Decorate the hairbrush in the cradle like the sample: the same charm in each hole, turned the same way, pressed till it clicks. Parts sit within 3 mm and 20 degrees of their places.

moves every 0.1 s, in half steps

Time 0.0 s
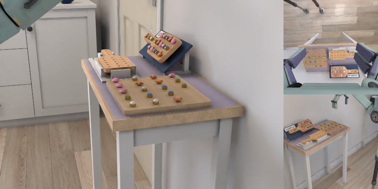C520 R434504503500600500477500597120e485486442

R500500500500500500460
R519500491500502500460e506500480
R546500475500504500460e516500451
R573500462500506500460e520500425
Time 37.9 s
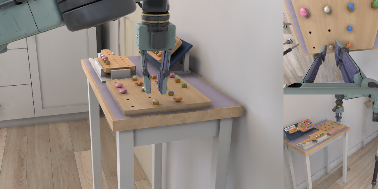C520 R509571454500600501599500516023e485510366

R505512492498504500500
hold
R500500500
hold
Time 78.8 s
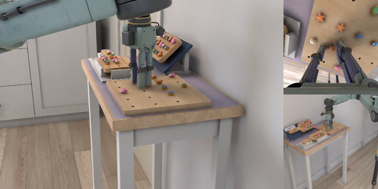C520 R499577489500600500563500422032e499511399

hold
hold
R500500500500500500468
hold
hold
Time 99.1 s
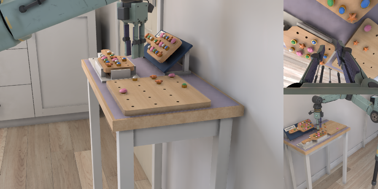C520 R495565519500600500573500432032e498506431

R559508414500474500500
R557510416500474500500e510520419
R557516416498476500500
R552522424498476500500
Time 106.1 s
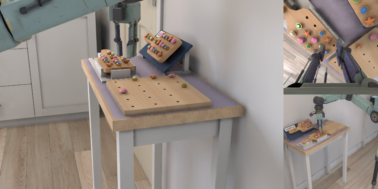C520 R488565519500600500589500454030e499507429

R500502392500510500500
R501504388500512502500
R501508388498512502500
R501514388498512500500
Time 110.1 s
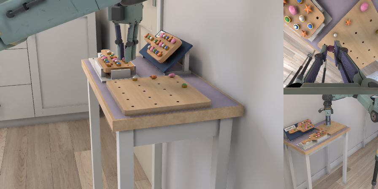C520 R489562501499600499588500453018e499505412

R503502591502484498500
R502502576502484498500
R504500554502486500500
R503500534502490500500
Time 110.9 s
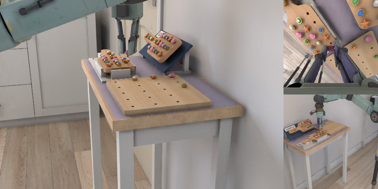C520 R490562519500600500594500465018e499507429

R500520498500492500500
R500536500500486500500
R500538500500488500500
R500522500
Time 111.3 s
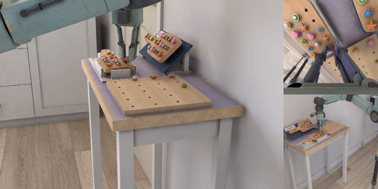C520 R490567519500600500596500471018e500510429

R500518500
R500518500
R500522500
R500522500
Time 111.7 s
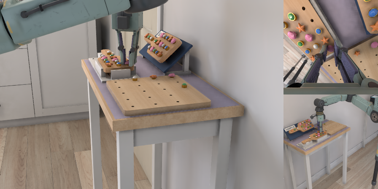C520 R490571519500600501596500471018e500511429

R500522498
R500520498498500500500
R500512498
R500504498
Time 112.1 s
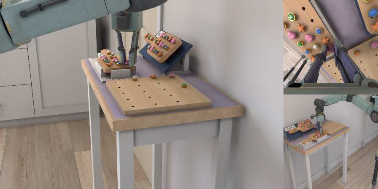C520 R490571519501600501596500471018e500511429

hold
R500504498
hold
hold
R500504498498500500510
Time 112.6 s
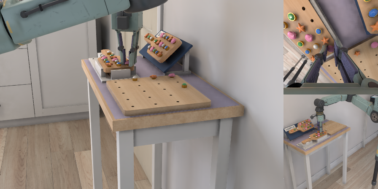C520 R490571519500600501596500471018e500511429

R500504498498500500506
hold
hold
R498488500
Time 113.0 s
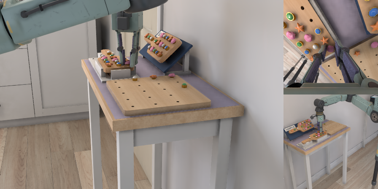C520 R490571519500600500596500471024e500511429

R500464500
R513456487500494500500
R539472467500484500500
R564494447500472500500
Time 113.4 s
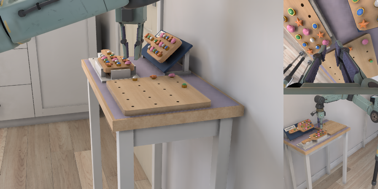C520 R495565515501600500598499478024e500509426

R579500434500466502500
R586502426500462502500
R588506427500460500500
R586510428500460498500
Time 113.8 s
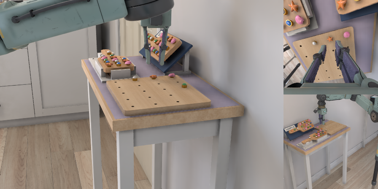C520 R513565500500600500600500506024e502512412

R586516426500460498500
R579520434498462500500
R564524445498462500500
R547526460498464500500
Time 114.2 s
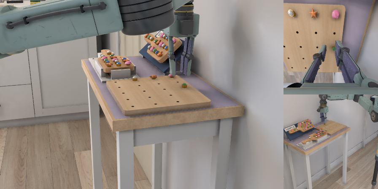C520 R528570487500600500594500533024e502517402

R526524478500472498500
R513518491500484498500
hold
R502502498500498500500
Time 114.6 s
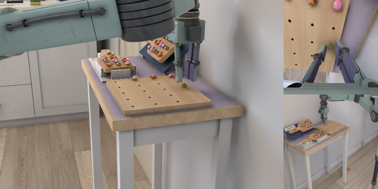C520 R530573485500600500591500542024e502520400

R500500500
hold
R500506500
R500518500
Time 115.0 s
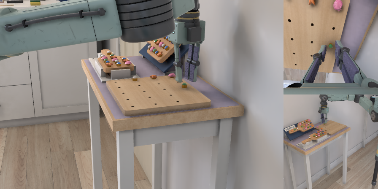C520 R530574485500600500590500543024e502520399

R500524498
R498520498
R498512500
hold
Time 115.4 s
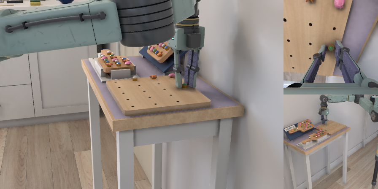C520 R530577485500600500590500543024e502522399

hold
R500500500500500500476
hold
hold
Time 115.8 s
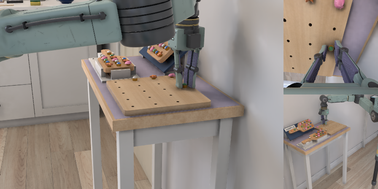C520 R530577485500600500590500543017e502522399

hold
hold
hold
hold
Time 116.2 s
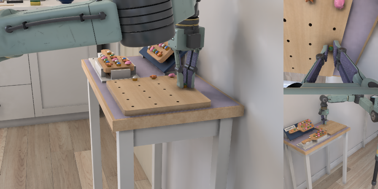C520 R530577485500600500590500543013e502522399

hold
hold
hold
R500478500
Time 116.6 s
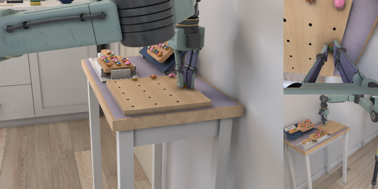C520 R530577485500600500590500543013e502522399

R500456502
R491440513
R478438528
R456454555
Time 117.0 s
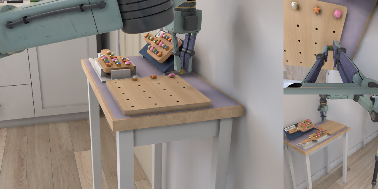C520 R527565489500600500591500543013e501516402

R440476576
R431494589e506496577
R431498591
R429500591
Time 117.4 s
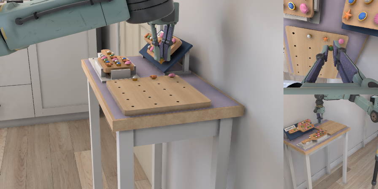C520 R513563507500600500590500543013e502514416

R429500591
R429502593
R429500591
R429500589
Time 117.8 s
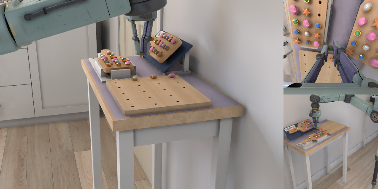C520 R498563526500600500591500543013e500513434

R429500591
R431500591
R429500591
R429500591
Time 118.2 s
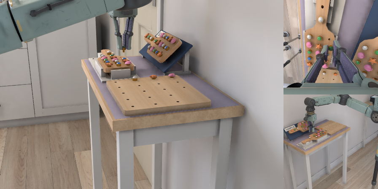C520 R483563544500600500591500543013e494513453

R431500589
R440500578
R451500564
R466500546
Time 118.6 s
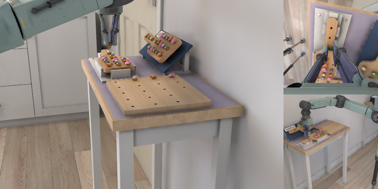C520 R472563560500600500590500543013e484513470

R478500528
R489500513
hold
hold
hold
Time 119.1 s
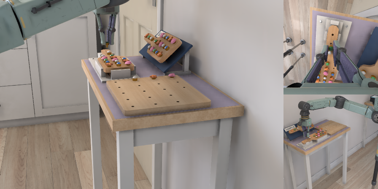C520 R470563562500600500591500543013e481514473

R500514500
R500526500
R502528500
R502520500
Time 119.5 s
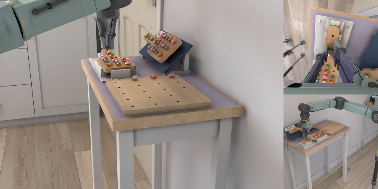C520 R470568562500600500590500543013e482515473

R500518500
R500518500
R500520500
R500518500
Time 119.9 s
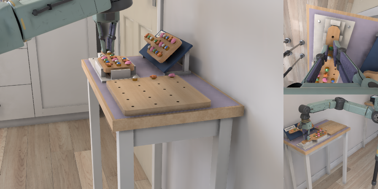C520 R470570562500600500590500543013e482517473

R500520500
hold
R500512500
R500506500
R500504500
